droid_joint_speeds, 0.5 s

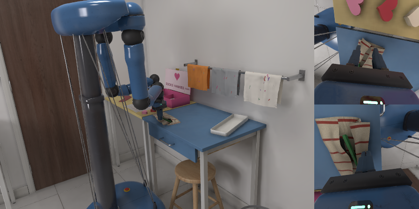R joints -41 -1 99 0 -98 -49, 346 18 821, 0 0 -100, -100 -1 0, 2. L joints -9 -4 107 0 -103 -80, 404 161 849, -1 0 -100, 100 0 -1, 36. Torso joints 736. Base. Camera -519 -1444 1431, 48 83 -29, 85 -52 -7

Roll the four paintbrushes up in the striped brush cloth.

[0.11, -0.04, 0.10, 0.00, -0.06, -0.10, 0.74, 0.00, 0.03, -0.09, 0.00, 0.02, 0.00, 0.68, 0.000, 0.000, 0.000, 0.000]
